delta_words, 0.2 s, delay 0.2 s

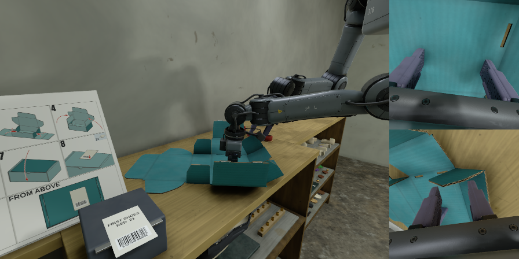R 256 250 776, -37 93 6, 91 37 -19, 43. L 126 333 625, -4 100 1, -20 0 -98, 90. Base. Camera 349, 0 28 96, 100 1 0

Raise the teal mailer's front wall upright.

R right 10 up 7 near 1 tipaway 0 open 12 L left 1 up 3 tipaway 0 open 4 B500500500
